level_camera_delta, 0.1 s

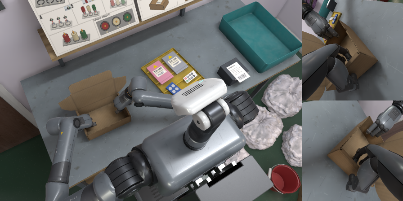R -109 1140 528, 1 96 29, -86 16 -48, 11, tips 17 25 107, 25 62 106, 6 44 60, -13 42 58. L -299 1144 415, -20 96 19, -88 -9 -47, 12, tips 17 -25 108, 25 -59 107, 6 -48 69, -14 -43 57. Base. Camera 1189, 2 90 44, 100 -3 0

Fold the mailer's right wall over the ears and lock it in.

R500480502493500512504t500499500i501508503m500499514r500499505 L498479500503500490505t500502500i500494502m500504505r500501505 B500500500
